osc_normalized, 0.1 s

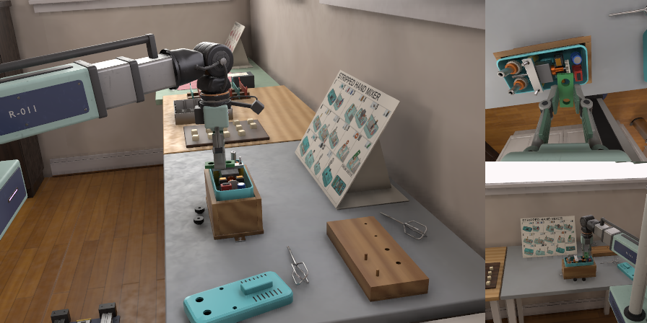R 570 245 168, 0 -1 -100, -11 -99 1, 25. Base. Camera 493 -791 562, 12 93 -36, 99 -14 -5

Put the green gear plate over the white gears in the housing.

[0.028, 0.130, 0.008, -0.001, -0.002, 0.029, 0.65, 0.000, 0.000, 0.000]
